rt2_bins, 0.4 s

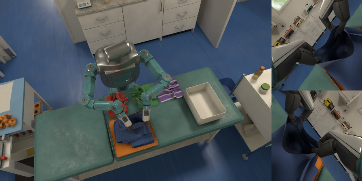R 692 -62 881, 8 2 -100, 95 30 8, 0, tips 20 44 122, 16 60 125, 4 53 123. L 691 72 879, 7 -2 -100, -95 30 -7, 0, tips 21 -48 122, 20 -59 127, 4 -46 121. Base. Camera 1257 -76 2253, -54 10 -84, 28 96 -7

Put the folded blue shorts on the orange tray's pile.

0 144 128 102 125 136 128 255 128 128 128 128 128 128 128 128 128 144 128 102 130 134 128 255 128 128 128 128 128 128 128 128 128 128 128 128
